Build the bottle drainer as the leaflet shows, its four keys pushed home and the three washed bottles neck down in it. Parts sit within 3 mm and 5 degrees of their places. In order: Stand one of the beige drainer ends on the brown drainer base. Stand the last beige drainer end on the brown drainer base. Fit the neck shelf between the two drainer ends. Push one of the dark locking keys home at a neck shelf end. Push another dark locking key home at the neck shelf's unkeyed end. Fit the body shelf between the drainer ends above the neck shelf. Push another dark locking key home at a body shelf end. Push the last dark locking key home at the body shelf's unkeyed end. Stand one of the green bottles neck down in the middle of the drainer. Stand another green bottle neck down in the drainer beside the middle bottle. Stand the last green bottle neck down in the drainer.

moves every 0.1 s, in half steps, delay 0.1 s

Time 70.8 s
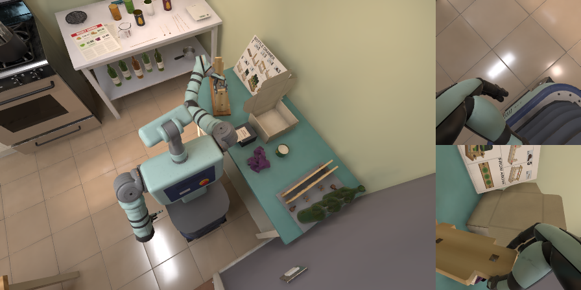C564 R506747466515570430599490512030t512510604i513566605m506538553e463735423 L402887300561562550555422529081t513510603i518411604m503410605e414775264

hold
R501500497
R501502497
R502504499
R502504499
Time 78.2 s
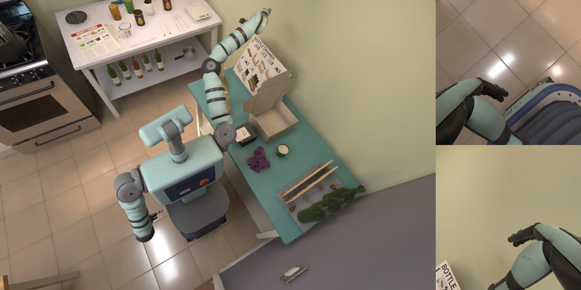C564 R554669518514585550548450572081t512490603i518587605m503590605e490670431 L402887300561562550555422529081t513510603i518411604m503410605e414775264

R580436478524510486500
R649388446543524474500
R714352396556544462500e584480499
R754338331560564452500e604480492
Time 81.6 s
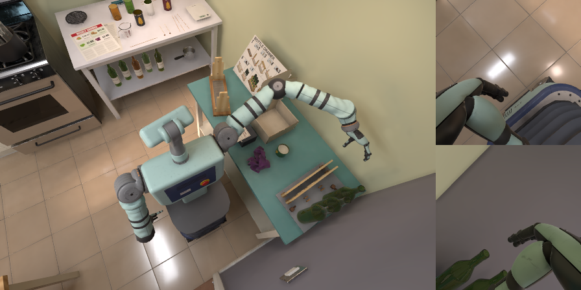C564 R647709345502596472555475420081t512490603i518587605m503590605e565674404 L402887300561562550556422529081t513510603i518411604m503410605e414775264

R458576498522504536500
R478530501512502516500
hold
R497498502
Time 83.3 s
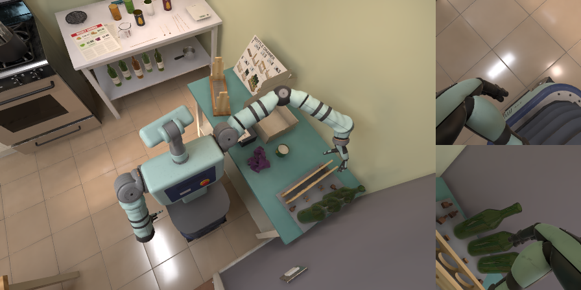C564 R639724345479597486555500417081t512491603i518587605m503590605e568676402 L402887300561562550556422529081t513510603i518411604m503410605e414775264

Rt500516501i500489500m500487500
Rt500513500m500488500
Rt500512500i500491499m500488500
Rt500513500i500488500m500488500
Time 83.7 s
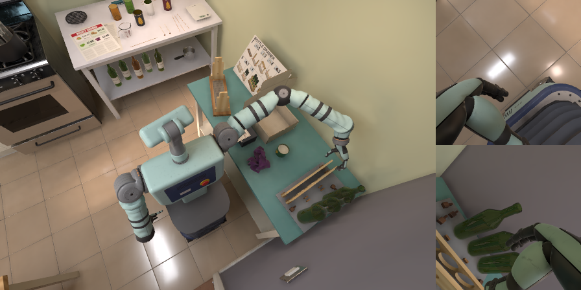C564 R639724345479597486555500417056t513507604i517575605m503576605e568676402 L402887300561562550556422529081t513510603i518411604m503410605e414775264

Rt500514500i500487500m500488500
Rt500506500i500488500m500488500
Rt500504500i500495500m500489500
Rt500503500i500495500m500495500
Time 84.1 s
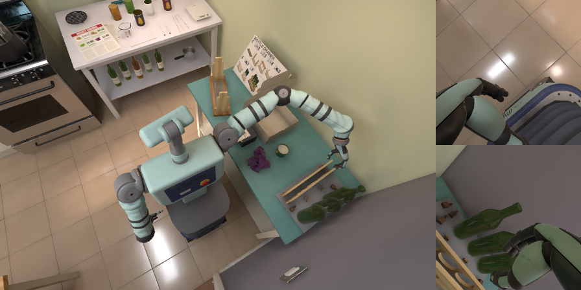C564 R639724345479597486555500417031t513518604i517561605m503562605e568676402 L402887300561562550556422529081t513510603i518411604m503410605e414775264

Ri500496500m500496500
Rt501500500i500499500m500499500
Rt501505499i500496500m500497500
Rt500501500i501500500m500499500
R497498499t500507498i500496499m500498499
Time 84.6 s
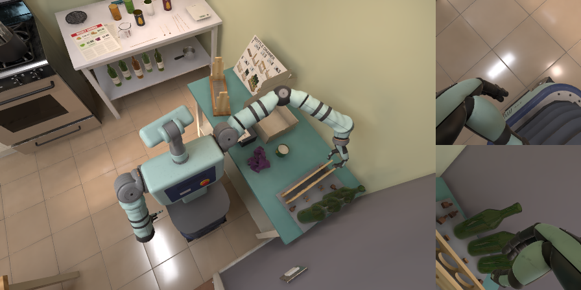C564 R639724345479597486555500417024t513521604i517558605m503557605e568676402 L402887300561562550556422529081t513510603i518411604m503410605e414775264

R497518499t499499500i500501500m500501500
R497542502m500501500
R497562502t500497501i500501501
R497574499
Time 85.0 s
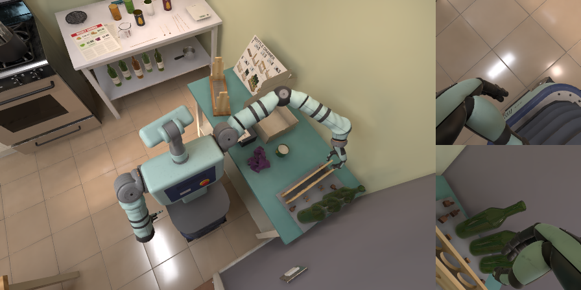C564 R639731345479597485555500417023t513522604i518558605m503558605e569677402 L402887300561562550556422529081t513510603i518411604m503410605e414775264

R497578499
R497580499
R496580500
R497578502
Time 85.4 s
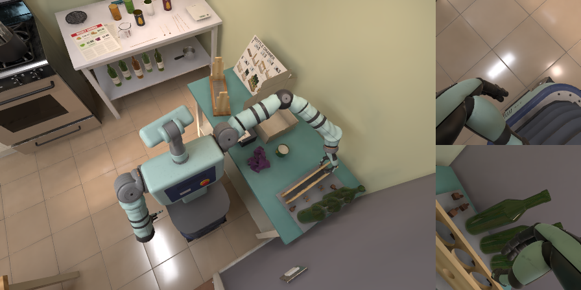C564 R639749345478597485555500417024t513521604i518557606m503558605e572682400 L402887300561562550556422529081t513510603i518411604m503410605e414775264

R496576500
R495572498
R491564496
R490554494
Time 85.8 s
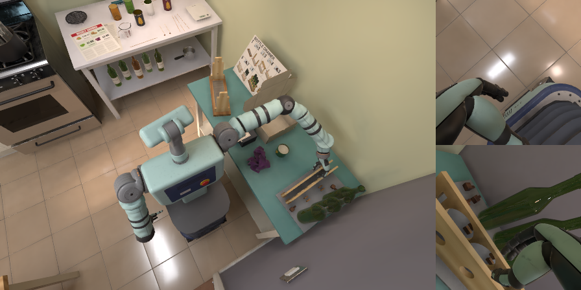C564 R638767345478597485555500417024t513521604i518557606m503558605e575689397 L402887300561562550556422529081t513510603i518411604m503410605e414775264

R490538494
R491526496
R492520498
R492518498
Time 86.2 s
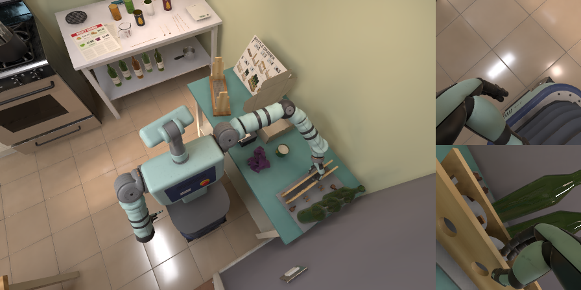C564 R637776344478597486555500417024t513521604i518557606m503558605e577693395 L402887300561562550556422529081t513510603i518411604m503410605e414775264

R495512498
hold
hold
Rt500502500i500497499m500499500
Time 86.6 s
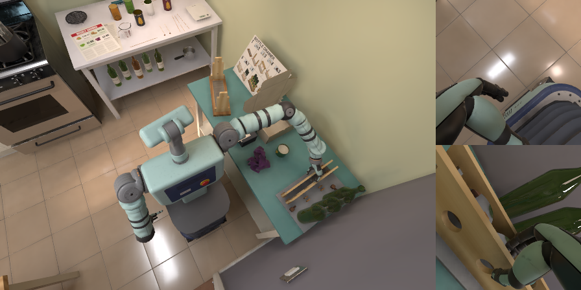C564 R636779343479597486555500417024t513521604i518557606m503558605e577694395 L402887300561562550556422529081t513510603i518411604m503410605e414775264

Rt500505500i500494499m500496500
Rt500505500i500494500
Rt500505500m500496500
Rt500504500i500496500m500496500
Rt500504500i500494500m500496500
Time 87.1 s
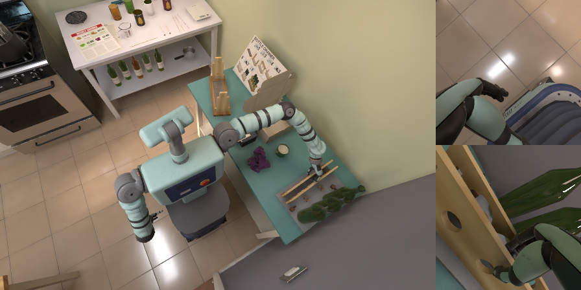C564 R636779343479597486555500417014t513526604i518551606m503554605e577694395 L402887300561562550556422529081t513510603i518411604m503410605e414775264

Rt500504500m500495500
Rt500504500i500495500m500495500
Rt500499500i500500499m500495500
Rm500495500
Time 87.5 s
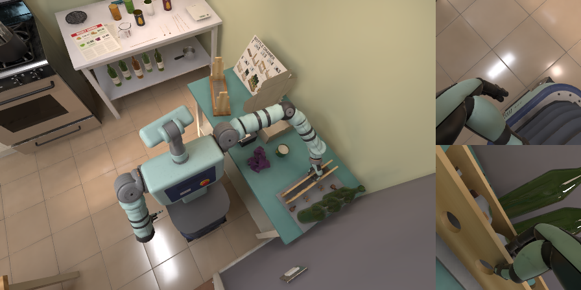C564 R636778343479597486555500417008t513528605i518548606m503549605e577694395 L402887300561562550556422529081t513510603i518411604m503410605e414775264

Rt500507498i500494498m500499499
Rt501516495i499490497m500498498
Rt502522492i499486495m500497497
R497484499t502520493i499487495
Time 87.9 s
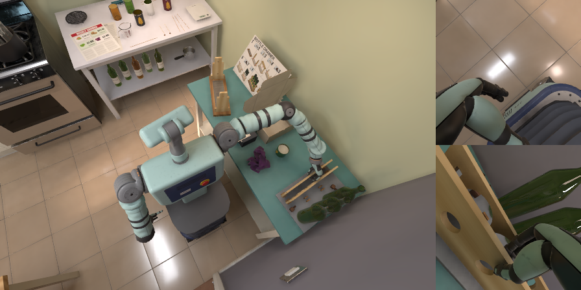C564 R636779343479597486555500417006t513529605i518547605m503548605e577694395 L402887300561562550556422529081t513510603i518411604m503410605e414775264

R497470499t502518493m500495498
R497452502
R497438502
R498424501
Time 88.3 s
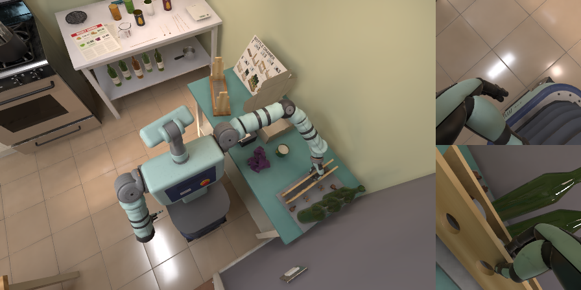C564 R636772343479597486555500417005t513530604i518547606m503548605e575689397 L402887300561562550556422529081t513510603i518411604m503410605e414775264

R497416499
R497416499
R498418501
R498432501
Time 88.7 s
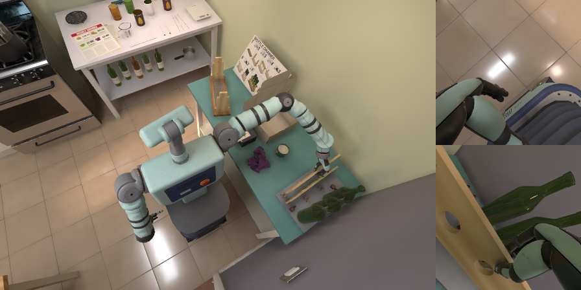C564 R636754343479597486556500417005t513530604i518547606m503548605e571681401 L402887300561562550556422529081t513510603i518411604m503410605e414775264

R497450499
R498470501
R498488501
Ri498486494
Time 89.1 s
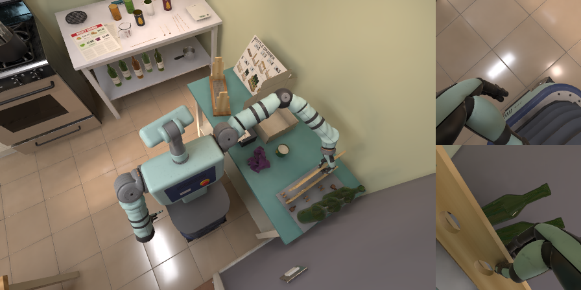C564 R636746343479597486555500417005t513530604i518547606m503548605e570679402 L402887300561562550556422529081t513510603i518411604m503410605e414775264

hold
R496494500
R482482508504504503500
R462464519507508505500
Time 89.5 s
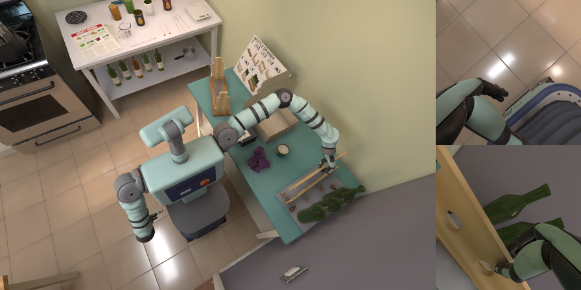C564 R636745343478597486555500417005t513530604i516547606m503548605e569678402 L402887300561562550556422529081t513510603i518411604m503410605e414775264

R445448529510512506500
R431436536514518508500
R427432541517522509500
R425434542518524508500
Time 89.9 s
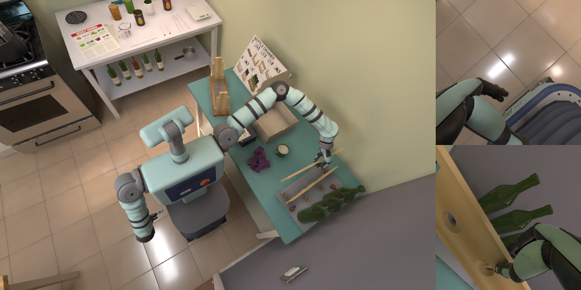C564 R623735351473596498545511412005t513530604i516547606m503548605e560668408 L402887300561562550556422529081t513510603i518411604m503410605e414775264

R423436543519528510500e454466521
R424438545519530510500e455468518
R428442543518530508500e450454505
R428446543520532507500e448450497
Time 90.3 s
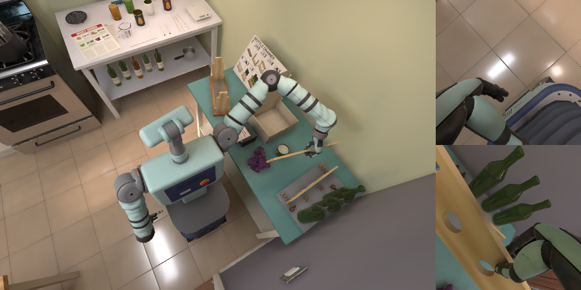C564 R607722361470594517525525407005t513530604i516547606m503548605e548659411 L402887300561562550556422529081t513510603i518411604m503410605e414775264

R429450542519532505500
R433454540518532504500
R436458541518534504500
R438460541519534501500
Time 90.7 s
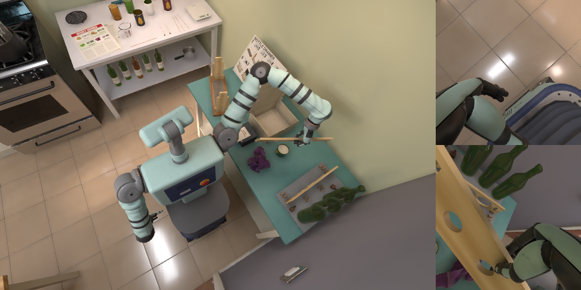C564 R592712371474589537502539408005t513530604i516547606m503548605e536652413 L402887300561562550556422529081t513510603i518411604m503410605e414776264

R438464541519532501500
R439466539518532499500t501517494i500485494
R442468539517534497500
R441470542517534497500e441496513
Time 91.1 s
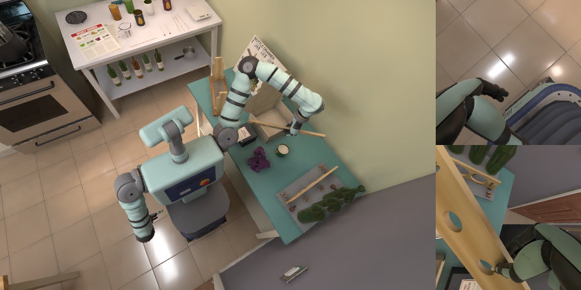C564 R579705381487583554480551416005t513530605i516547606m503547605e523648415 L402887300561562550556422529081t513510603i518411604m503410605e414776264

R443474541517532497500e438502516
R444476543516532496500
R446478542516532496500
R446480542515532494500
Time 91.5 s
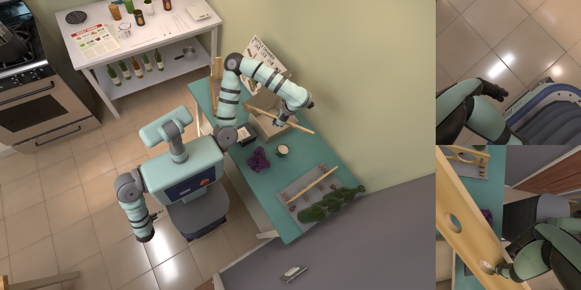C564 R567700391506577564463561430005t512529605i516546606m503547605e508650419 L402887300561562550556422529081t513510603i518411604m503410605e414776264

R447482544516532491500
R446484546516532491500
R447488548513532490500e423552527
R447490548513532490500
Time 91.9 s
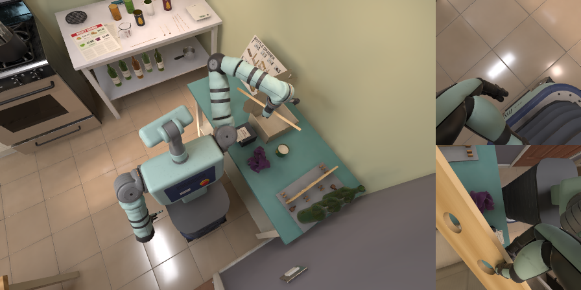C564 R556696401528568568453571448005t512529605i516546606m503547605e490659425 L402887300561562550556422529081t513510603i518411604m503410605e414776264

R448490550512532489500
R449492552511532487500
R450496553513532486500m501497498
R449498556513530486500
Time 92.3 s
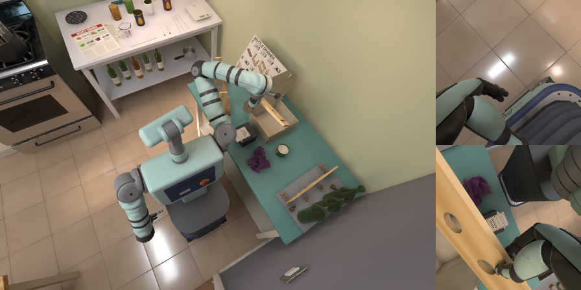C564 R545695413551558563450580467005t512529605i516546606m503547605e472678428 L402887300561562550556422529081t513510603i518411604m503410605e414776264

R448500559510530485500
R449504561509530483500e441618489
R448510566508528482500e449622478
R445514570507528480500e462622473
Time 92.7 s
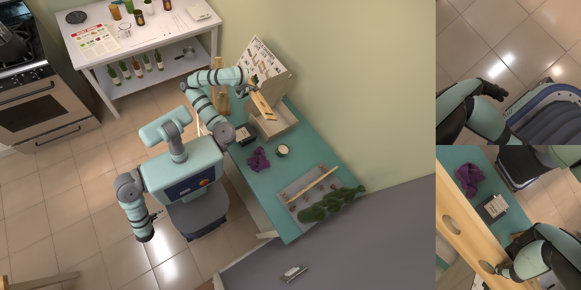C564 R534696426572546552455588484005t512529605i516546606m504547604e459705426 L402887300561562550555422529081t513510603i518411604m503410605e414775264

R445518574509526479500e481622474
R445522581508524477500e505620481
R447528585505516476500e525612488
R449536586505508476500e533600489
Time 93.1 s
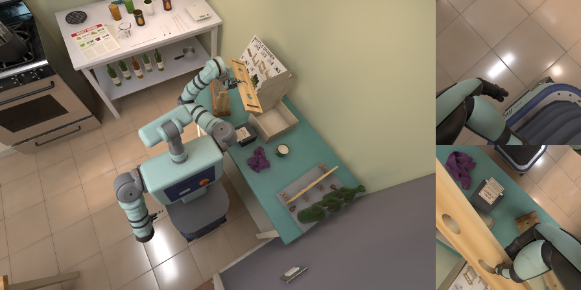C564 R522700443588529538470595496005t512529605i516546606m504547604e460731422 L402887300561562550555422529081t513510603i518411604m503410605e414775264

R451540585505502476500i501485493m500498499e535584489
R452542582505498476500e539572492
R456546582505498476500e544562496
R461550582503498477500i496488494m500497499e547548501
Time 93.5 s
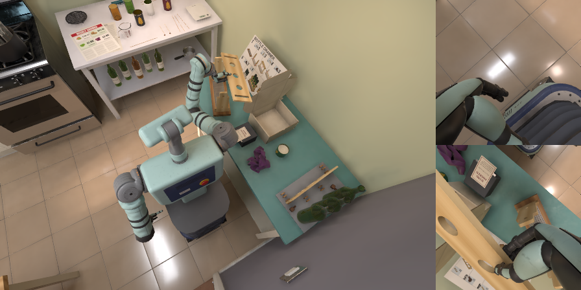C564 R510709462593511536488599500006t512528605i521544605m504549605e468747420 L402887300561562550555422529081t513510603i518411604m503410605e414776264

R463554581503498477500i495491496m500494498e550538507
R464556580503498477500t505519493i496490496e551528513
R467558580503498477500i499487494e551516517
R471560578504498479500e547504522
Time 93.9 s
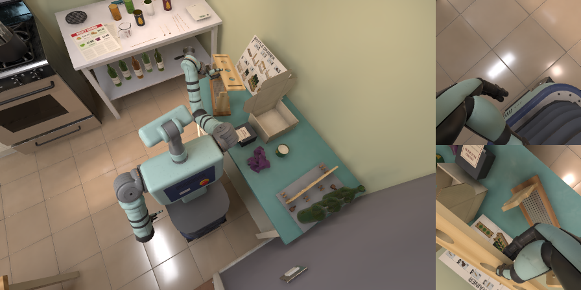C564 R501721481593494536506600502006t510529605i517546605m503548605e478752423 L402887300561562550555422529081t513510603i518411604m503410605e414775264

R475560574503498480500e536494523
R478556567502498483500t505518493i503485493m500497499e523484521
R484542553504496486500e512482516
R489528534502496492500e503486510
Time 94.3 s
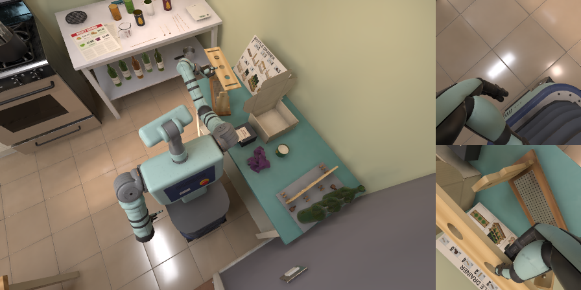C564 R495734497591480535521598503005t511529605i514546605m503547604e483749427 L402887300561562550555422529081t513510603i518411604m503410605e414775264

R495514516502498495500e500492504
hold
R502496499
hold
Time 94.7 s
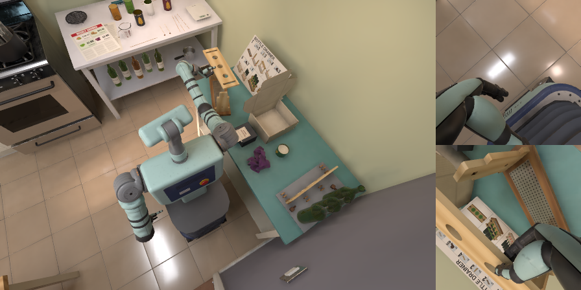C564 R494738500590476536524597504006t511528605i514546605m503547604e483748428 L402887300561562550555422529081t513510603i518411604m503410605e414775264

hold
Rm500499500
R503496498
R505496497
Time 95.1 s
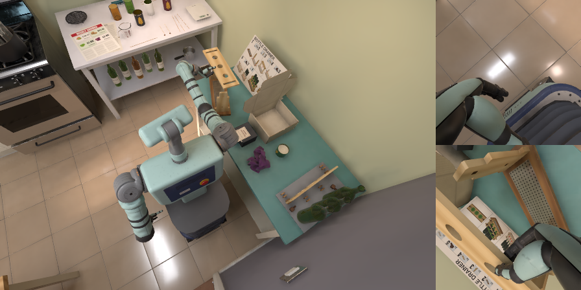C564 R494738500590476536524597504006t511528605i514546605m503547605e483748428 L402887300561562550555422529081t513510603i518411604m503410605e414775264

R504496495
hold
hold
R502502499500508500500
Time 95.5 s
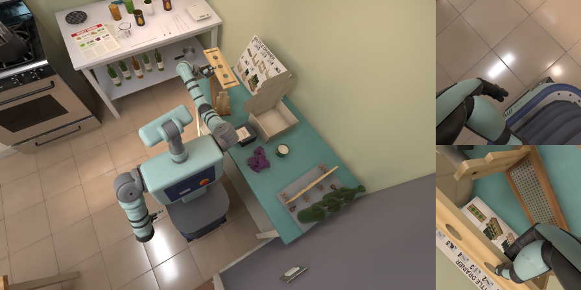C564 R495738500590476536524597504006t511528605i514546605m503547605e483749428 L402887300561562550555422529081t513510603i518411604m503410605e414775264

R502510499500516500500
R502518499500524500500e476462511
R501520502502528499500
R498516501502522499500
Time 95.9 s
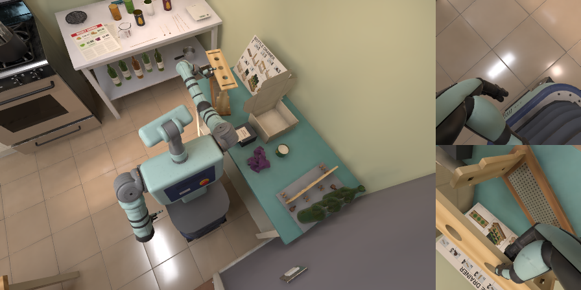C564 R495741500594476523525597501006t511528605i514546605m503548605e479740431 L402887300561562550555422529081t513510603i518411604m503410605e414775264

R503512498500516500500
R505508497501510502500
R503506496501506502500
hold
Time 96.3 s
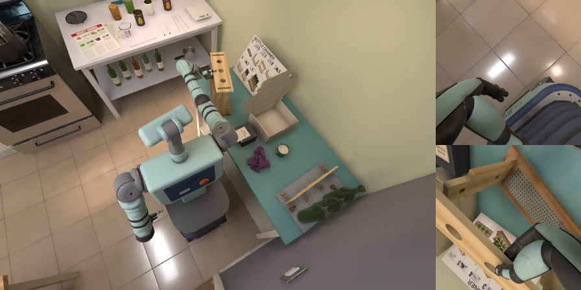C564 R495745500596475511525597498006t511528605i514546605m503548605e478732434 L402887300561562550555422529081t513510603i518411604m503410605e414775264

R501498497
hold
hold
R503500496
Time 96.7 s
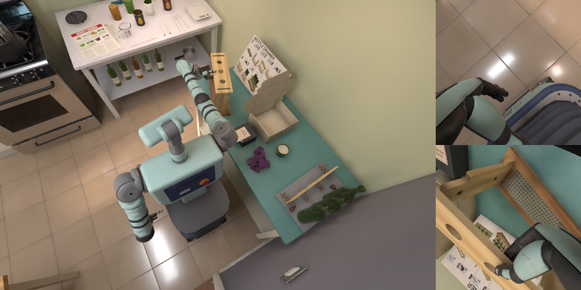C564 R495746500596476511525597498006t511528605i514546605m503548605e478732434 L402887300561562550555422529081t513510603i518411604m503410605e414775264

R504504495
R503506496
R501506497
hold
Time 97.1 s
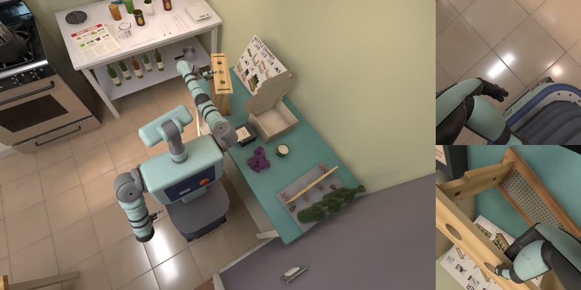C564 R495747500596476511525597498006t511528605i514546605m503548605e478732434 L402887300561562550555422529081t513510603i518411604m503410605e414775264

hold
hold
R502502495
R502508495
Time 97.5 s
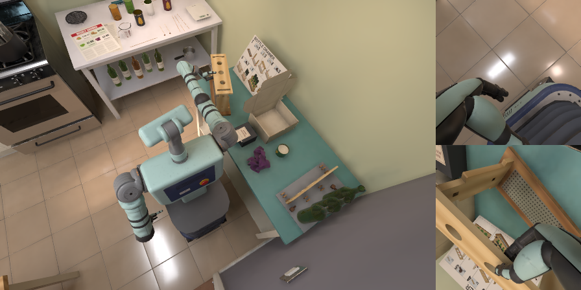C564 R495748500596476511525597498006t511528605i514546605m503548605e478733434 L402887300561562550555422529081t513510603i518411604m503410605e414775264

R502510495
R503508496500500500500
R501506497
R501506497
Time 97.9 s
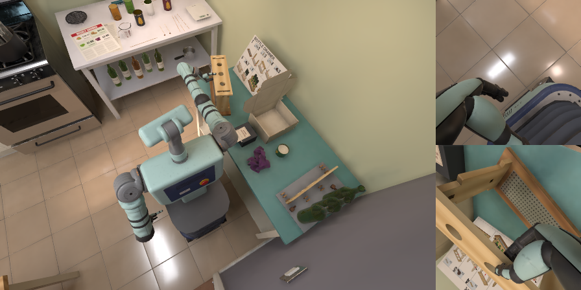C564 R495751500596476511525597498006t511528605i514546605m503548605e478732434 L402887300561562550555422529081t513510603i518411604m503410605e414775264

hold
hold
R503496496
hold
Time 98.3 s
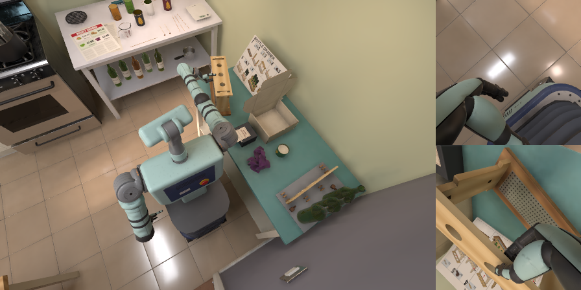C564 R495752500596476511524597498006t511528605i514546605m503548605e478732434 L402887300561562550555422529081t513510603i518411604m503410605e414775264

R503498496t504519493i503486494m500497499
R501508497
R501518497
R502520495501500502500t501519493i497491496
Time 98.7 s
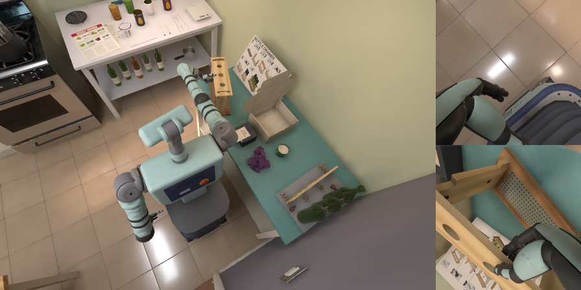C564 R495753500596476511525597498006t513528605i520545605m503547605e478731434 L402887300561562550555422529081t513510603i518411604m503410605e414775264

R502516495
R502508495
Ri497488495
hold
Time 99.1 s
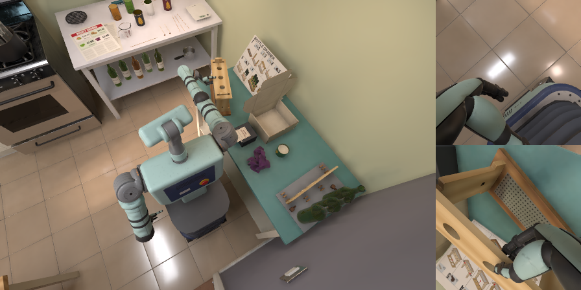C564 R495758499597477511524597498006t513529605i519547605m503548605e477730434 L402887300561562550555422529081t513510603i518411604m503410605e414775264

hold
Ri499486494
hold
R504494495 B502500500
R509494491 B504501500
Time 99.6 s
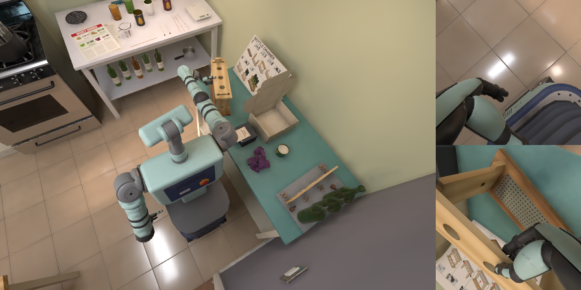C564 R495757499597477511523597498006t512529605i519547605m503548605e477731434 L402887301561562550556422529081t513510603i518411604m503410605e414775265

R511498487 B506502500
R514498483e524554486 B509502500
R515496482 B511502500
R519496480 B512503500
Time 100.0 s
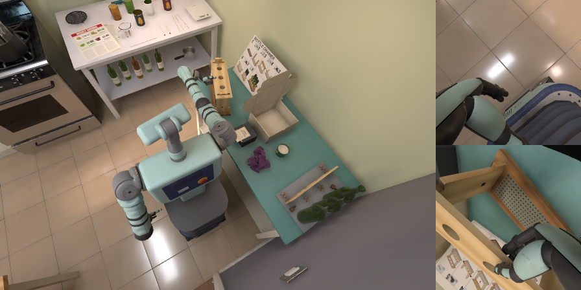C564 R495757499597477511523597499006t512529605i519547605m503548605e480744434 L399887303561562550555422529081t513510603i518411604m503410605e411775268

R520496478 B513504500
R520496475t503517494i498487495 B514504500
R519496476 B514503500
R518496479 B513503500
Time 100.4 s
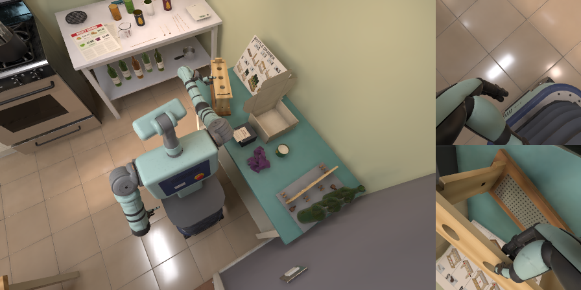C564 R495757499597477511523597498006t513529605i520546606m503548605e478753433 L395887308561562550555422529081t513510603i518411604m503410605e407775272

R517498481 B512503500
R515496482 B510502500
R511496487 B508502500
R509496491 B505502500
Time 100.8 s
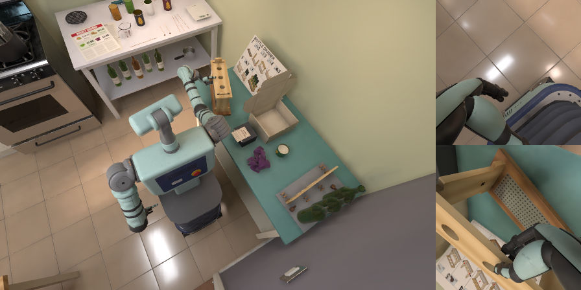C564 R495757500597477511523597498006t513529605i520546606m503548605e476758433 L392887312561562550555422529081t513510603i518411604m503410605e404775275

R505496493 B502501500
hold
hold
hold
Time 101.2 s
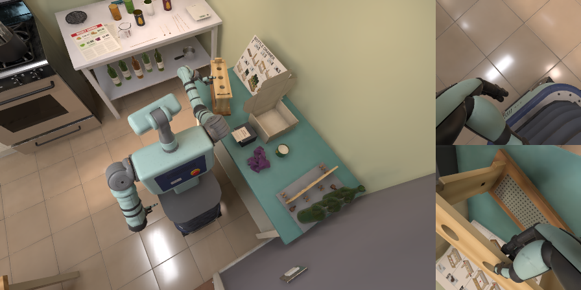C564 R495757499597477511523597498006t513529605i520546606m503548605e475758433 L391887312561562550555422529081t513510603i518411604m503410605e403775276

R500496500
hold
hold
Rt503518493i496486494
hold
